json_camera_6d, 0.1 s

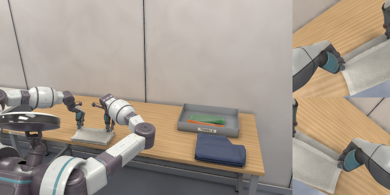R -273 228 1847, -9 99 13, 24 -10 96, 0, tips 22 46 154, 29 64 155, 6 63 154. L -495 212 1899, 1 99 11, -25 11 -96, 0, tips 22 -47 154, 31 -63 155, 6 -61 154. Base. Camera 1799, -2 -92 -40
{"right": {"position": [-0.273, 0.228, 1.847], "rotation": [-0.966, -0.117, 0.231, 0.243, -0.101, 0.965], "gripper": 0.000, "thumb": [0.022, 0.046, 0.154], "index": [0.029, 0.064, 0.155], "middle": [0.006, 0.063, 0.154]}, "left": {"position": [-0.495, 0.212, 1.899], "rotation": [0.967, 0.020, -0.253, -0.253, 0.109, -0.961], "gripper": 0.000, "thumb": [0.022, -0.047, 0.154], "index": [0.031, -0.063, 0.155], "middle": [0.006, -0.061, 0.154]}, "base": [0.000, 0.000, 0.000]}

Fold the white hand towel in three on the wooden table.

{"right": {"position": [-0.271, 0.230, 1.857], "rotation": [-0.966, -0.114, 0.232, 0.241, -0.077, 0.967], "gripper": 0.001, "thumb": [0.024, 0.068, 0.146], "index": [0.029, 0.049, 0.150], "middle": [0.007, 0.057, 0.152]}, "left": {"position": [-0.493, 0.214, 1.908], "rotation": [0.968, 0.021, -0.251, -0.252, 0.087, -0.964], "gripper": 0.000, "thumb": [0.024, -0.068, 0.147], "index": [0.029, -0.048, 0.150], "middle": [0.007, -0.056, 0.152]}, "base": [0.000, 0.000, 0.000]}
